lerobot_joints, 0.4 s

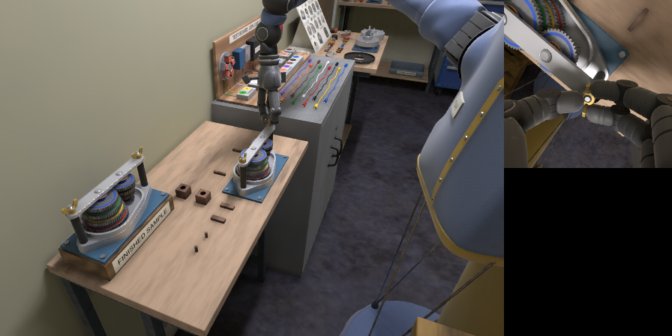R joints 120 55 -118 126 -67 21 -131, 594 -248 130, -9 22 -97, 37 -90 -24, 4, tips 0 -16 158, 15 11 160, -15 9 159. Torso joints 643. Base. Camera 468 725 656, 15 -80 -58, -98 -19 0
{"j1.pos": 120.3, "j2.pos": 54.8, "j3.pos": -118.4, "j4.pos": 125.8, "j5.pos": -67.1, "j6.pos": 21.2, "j7.pos": -131.3, "grip.pos": 3, "thumb_x.pos": 0.0, "thumb_y.pos": -16.1, "thumb_z.pos": 158.3, "index_x.pos": 15.2, "index_y.pos": 11.4, "index_z.pos": 159.8, "middle_x.pos": -15.2, "middle_y.pos": 9.4, "middle_z.pos": 159.4, "t1.pos": 643.5, "forward.pos": 0.0, "left.pos": 0.0, "turn_left.pos": 0.0}

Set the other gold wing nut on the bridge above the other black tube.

{"j1.pos": 120.1, "j2.pos": 54.8, "j3.pos": -118.5, "j4.pos": 125.8, "j5.pos": -67.0, "j6.pos": 20.9, "j7.pos": -131.2, "grip.pos": 7, "thumb_x.pos": 0.0, "thumb_y.pos": -20.2, "thumb_z.pos": 158.0, "index_x.pos": 15.2, "index_y.pos": 15.6, "index_z.pos": 159.8, "middle_x.pos": -15.2, "middle_y.pos": 13.7, "middle_z.pos": 159.4, "t1.pos": 643.2, "forward.pos": -0.1, "left.pos": 0.0, "turn_left.pos": 0.0}
